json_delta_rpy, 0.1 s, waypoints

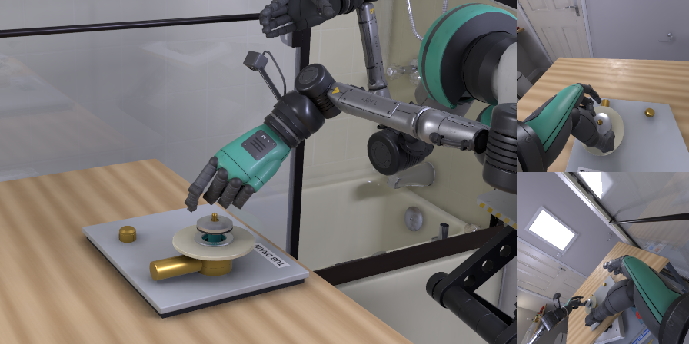R 344 -364 326, 50 86 -13, 85 -51 -11, 96, tips 15 -12 123, 21 106 124, 4 106 125, -13 107 122, -28 104 102. L 614 -28 127, 30 -44 -85, -81 -58 2, 42, tips 15 -8 117, 15 -86 118, 6 -43 69, -10 -40 60, -22 -41 53. Camera 968 1064 588, -34 -87 -34, -94 35 4

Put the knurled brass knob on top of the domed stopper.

{"right": {"position": {"x": -0.5, "y": -0.2, "z": -0.3}}, "left": {"position": {"x": 1.3, "y": -2.2, "z": 6.6}, "rotation": {"roll": -0.1, "pitch": -0.1, "yaw": 0.0}, "grip": 0.44, "thumb": {"thumb_x": 0.0, "thumb_y": 0.5, "thumb_z": 0.9}, "index": {"index_x": 0.1, "index_y": -0.1, "index_z": 0.7}, "middle": {"middle_x": 0.0, "middle_y": -0.3, "middle_z": 4.0}, "ring": {"ring_x": -0.1, "ring_y": -0.2, "ring_z": 3.8}, "little": {"little_x": 0.6, "little_y": 0.9, "little_z": 5.9}}}
